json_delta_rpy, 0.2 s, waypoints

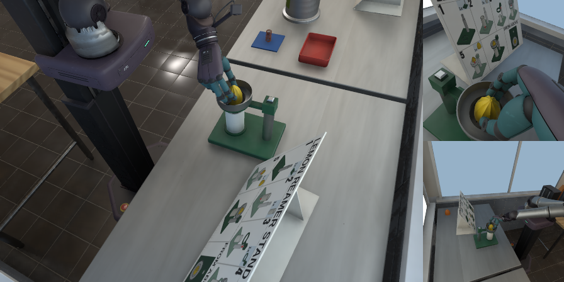R 457 14 182, 44 7 -89, 17 -99 1, 34, tips 16 20 124, 24 68 125, 7 70 125, -10 43 56, -22 42 51. Base. Camera 673 -530 760, -29 52 -81, 92 38 -9

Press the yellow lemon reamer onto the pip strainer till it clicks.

{"arm": {"position": {"x": 1.9, "y": 0.8, "z": 6.0}, "rotation": {"roll": 0.2, "pitch": 0.7, "yaw": -0.1}, "grip": 0.20, "thumb": {"thumb_x": 1.4, "thumb_y": 22.3, "thumb_z": -5.0}, "index": {"index_x": -1.3, "index_y": -9.6, "index_z": -2.2}, "middle": {"middle_x": -0.7, "middle_y": -9.6, "middle_z": -2.6}, "ring": {"ring_x": -0.1, "ring_y": 0.3, "ring_z": 0.0}, "little": {"little_x": 0.5, "little_y": -0.2, "little_z": 0.2}}, "base": {"forward": -0.1, "left": -0.3, "turn_left": 0.0}}
